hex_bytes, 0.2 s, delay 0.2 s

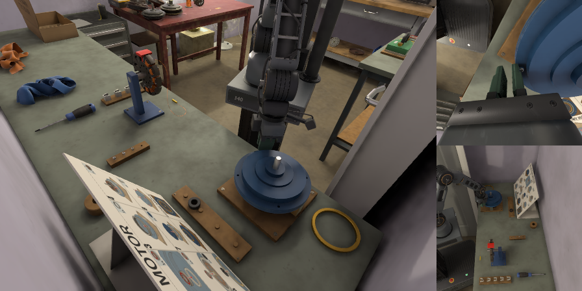R 158 458 506, 0 100 1, 0 1 -100, 13. Base. Camera 547, 4 68 73, 100 -5 0

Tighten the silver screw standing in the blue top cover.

8727EF7FB800800800FAE800800800
